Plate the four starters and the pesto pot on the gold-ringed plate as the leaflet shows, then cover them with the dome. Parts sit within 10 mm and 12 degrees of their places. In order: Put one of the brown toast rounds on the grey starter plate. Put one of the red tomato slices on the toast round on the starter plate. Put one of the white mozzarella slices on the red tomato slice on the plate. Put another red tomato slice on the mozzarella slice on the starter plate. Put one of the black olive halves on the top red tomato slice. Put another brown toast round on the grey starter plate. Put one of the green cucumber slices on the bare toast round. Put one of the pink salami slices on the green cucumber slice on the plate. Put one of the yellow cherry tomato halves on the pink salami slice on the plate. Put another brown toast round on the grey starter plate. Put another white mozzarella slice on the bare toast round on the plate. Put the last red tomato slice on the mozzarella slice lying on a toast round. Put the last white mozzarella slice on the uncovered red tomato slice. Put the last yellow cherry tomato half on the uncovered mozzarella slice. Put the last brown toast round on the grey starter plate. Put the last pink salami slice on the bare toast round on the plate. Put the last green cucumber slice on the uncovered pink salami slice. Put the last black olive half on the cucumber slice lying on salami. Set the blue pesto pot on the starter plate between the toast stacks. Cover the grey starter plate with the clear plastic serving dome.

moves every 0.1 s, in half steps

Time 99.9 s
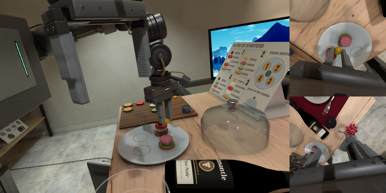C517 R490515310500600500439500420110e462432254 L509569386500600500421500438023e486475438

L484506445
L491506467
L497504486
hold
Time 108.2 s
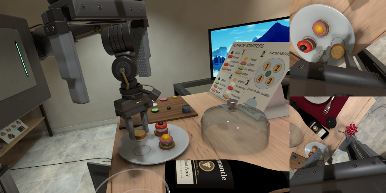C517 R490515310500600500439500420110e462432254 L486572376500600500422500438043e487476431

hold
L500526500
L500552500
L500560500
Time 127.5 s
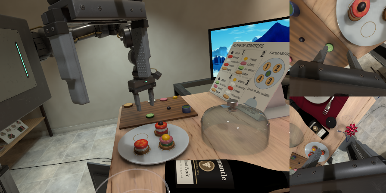C517 R490515310500600500439500420110e462432254 L492570432500600499421499439061e469476479

L514508612
L513512609
L512512611e448508553
L512514611e451506546
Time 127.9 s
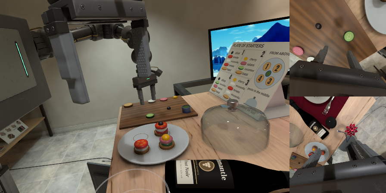C517 R490515310500600500439500420110e462432254 L495572455500600499421499439061e457478493

L513514609
L513516609
L514516607
L512518596
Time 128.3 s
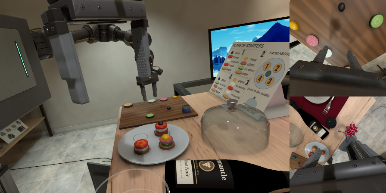C517 R490515310500600500439500420110e462432254 L497576477500600499421499439061e449481500

L510516578
L509512557
L504508536
L503504516e503496497
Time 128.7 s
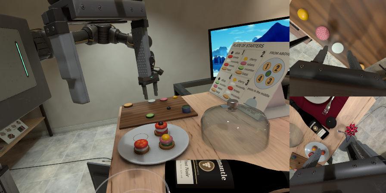C517 R490515310500600500439500420110e462432254 L499578487500600499421499439061e446483503

L500500504
hold
hold
hold
L498520495
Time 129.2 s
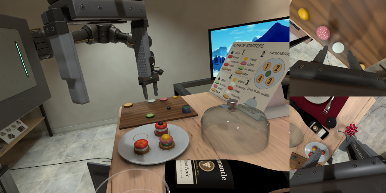C517 R490515310500600500439500420110e462432254 L499578488500600500421500439061e446482502

L497536490502498501500
L498536493
L501520496500500500475
L500510500
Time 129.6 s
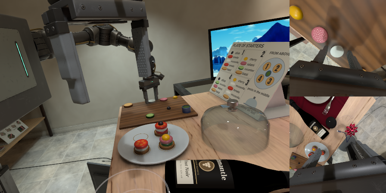C517 R490515310500600500439500420110e462432254 L499584487499600500422500438061e448485501

hold
hold
L500500500
hold
